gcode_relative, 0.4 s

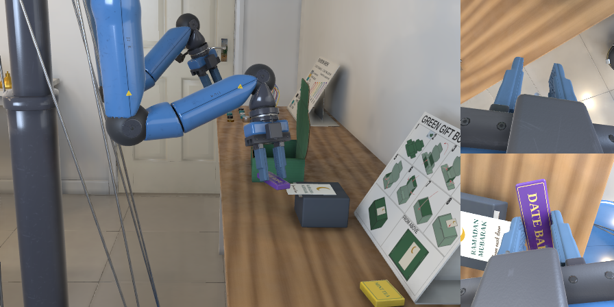R 407 -278 926, 5 -38 -92, -99 -13 0, 35. L 430 330 1030, 42 0 -91, -79 -50 -37, 34. Base. Camera -28 -1392 1304, 28 92 -27, 96 -28 2

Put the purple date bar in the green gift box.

T1 G91 G1 X35.1 Y102.1 Z6.2 A-0.1 B0.0 C19.8 S32.5
